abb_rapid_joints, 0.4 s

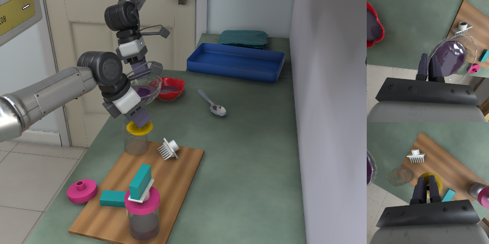R joints 55 54 -68 122 -123 67 25, 486 -192 179, 38 31 -87, 64 -77 0, 10. L joints 91 29 -112 126 57 -70 -69, 420 60 176, 32 -11 -94, 8 -99 14, 7. Torso joints 392. Base. Camera 745 -1005 690, -16 84 -53, 98 18 -1
T_ROB_R: MoveAbsJ [54.8,54.4,-68.2,121.6,-123.1,66.5,25.1], vmax, fine, tool0;
T_ROB_R: g_MoveTo 10.3;
T_ROB_L: MoveAbsJ [90.9,28.6,-111.7,125.8,57.3,-70.1,-68.6], vmax, fine, tool0;
T_ROB_L: g_MoveTo 7.1;
Set_torso [391.6];
Set_base [0.0,0.0,0.0];

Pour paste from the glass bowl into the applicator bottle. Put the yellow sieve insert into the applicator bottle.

T_ROB_R: MoveAbsJ [54.8,54.4,-68.2,121.4,-123.1,66.5,25.0], vmax, fine, tool0;
T_ROB_R: g_MoveTo 0.0;
T_ROB_L: MoveAbsJ [90.9,28.9,-111.6,125.8,57.2,-69.7,-68.8], vmax, fine, tool0;
T_ROB_L: g_MoveTo 0.2;
Set_base [0.2,0.0,0.0];
